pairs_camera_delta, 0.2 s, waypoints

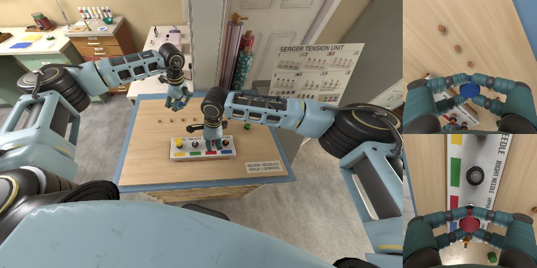R 39 34 563, 0 55 83, -19 -82 54, 4, tips 19 -10 107, 19 10 107, -19 10 107, -19 -10 108. L -95 -124 615, 0 54 84, 56 -70 45, 3, tips 19 10 107, 19 -10 107, -19 -11 107, -19 10 107. Base. Head 15 57. Camera 561, 0 -55 -84

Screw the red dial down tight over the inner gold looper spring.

R: position x=+0 y=-1 z=+0 rotation rx=+0.4 ry=+17.8 rz=+27.2 grip=-4 thumb thumb_x=+0 thumb_y=+8 thumb_z=-6 index index_x=+0 index_y=-12 index_z=-10 middle middle_x=+0 middle_y=-12 middle_z=-10 ring ring_x=+0 ring_y=+13 ring_z=-10 | L: position x=+0 y=+0 z=-1 grip=-3 thumb thumb_x=+0 thumb_y=-7 thumb_z=-6 index index_x=+0 index_y=+11 index_z=-8 middle middle_x=+0 middle_y=+13 middle_z=-11 ring ring_x=+0 ring_y=-13 ring_z=-12 | base forward=+0 left=+0 turn_left=+0.0
